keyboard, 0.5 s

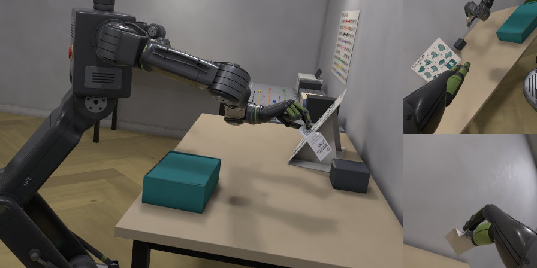R 350 305 1358, 81 48 -34, 44 -88 -19, 0, tips 14 42 123, 24 50 125, 5 51 124, -10 43 56, -22 42 51. L -85 306 1840, 0 100 1, -88 -1 47, 30, tips 56 -104 74, 27 -143 97, 4 -154 102, -17 -145 98, -40 -123 85. Base. Camera 1293, 3 26 97, 99 -11 0

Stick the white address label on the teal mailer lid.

L> x1 B -101 54 -16.6
